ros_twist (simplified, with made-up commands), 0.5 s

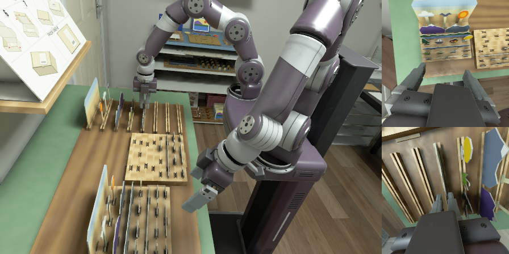R 455 -257 76, -1 1 -100, 100 2 -1, 16. L 302 317 205, 44 -11 -89, -24 -97 0, 94. Base. Camera 399 721 675, -13 -80 -58, -99 7 13

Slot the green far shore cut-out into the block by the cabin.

right_twist: {linear: {x: 0.002, y: -0.004, z: -0.046}, angular: {x: 0.00, y: 0.00, z: 0.00}}
right_gripper: {position: 0.016}
left_twist: {linear: {x: 0.000, y: 0.000, z: 0.000}, angular: {x: 0.00, y: 0.00, z: 0.00}}
left_gripper: {position: 0.094}
cmd_vel: {linear: {x: 0.000, y: 0.000}, angular: {z: 0.000}}
